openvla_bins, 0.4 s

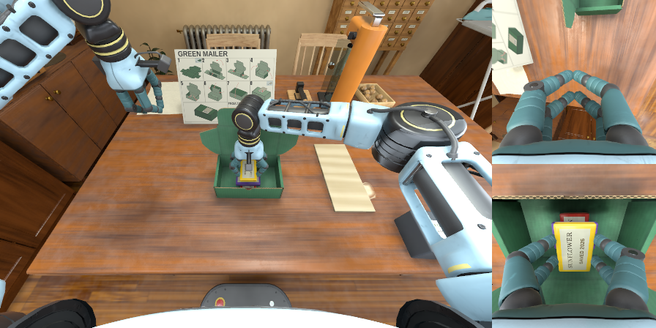R 9 17 600, 0 62 79, -100 0 1, 48, tips 19 -31 130, 19 33 131, -19 33 131, -19 -31 131. L -231 -139 439, 0 44 90, -3 90 -44, 0, tips 19 5 130, 19 -8 131, -19 -6 130, -19 7 131. Base. Head 0 52. Camera 557, 0 -62 -79

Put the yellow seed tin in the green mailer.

128 138 141 128 128 128 79 128 108 136 128 160 144 128 161 145 128 97 144 128 128 128 128 128 128 0 128 128 128 128 128 128 128 128 128 128 128 128 128 128 128 128 128
